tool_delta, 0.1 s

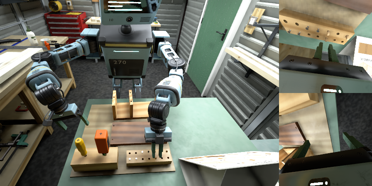R -296 554 416, 27 96 2, -96 27 -7, 110. L 103 579 288, 3 89 -46, 100 0 7, 19. Base. Camera 1461, 3 63 78, 100 -4 0

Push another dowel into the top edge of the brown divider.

R500500500 L502499503 B500500500
